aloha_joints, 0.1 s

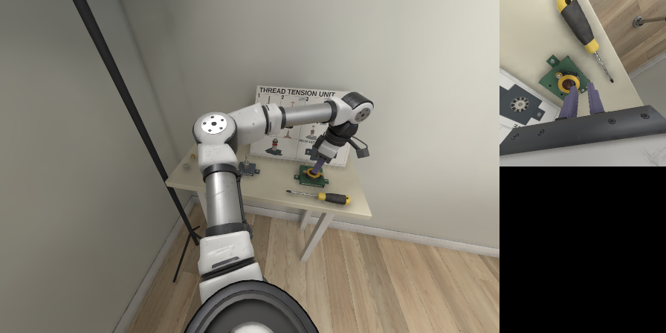R joints -20 108 86 96 76 100 49, 694 -226 91, 3 16 -99, -81 58 7, 19. Torso joints 537. Base. Head 1 42. Camera 253 2 495, 74 1 -67, 2 -100 0
[-0.341, 1.877, 1.502, 1.673, 1.327, 1.754, 0.854, 0.17, 0.537, 0.000, 0.000, 0.000, 0.020, 0.737]

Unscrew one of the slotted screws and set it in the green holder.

[-0.415, 1.813, 1.472, 1.650, 1.350, 1.696, 1.043, 0.17, 0.537, 0.000, 0.000, 0.000, 0.020, 0.737]
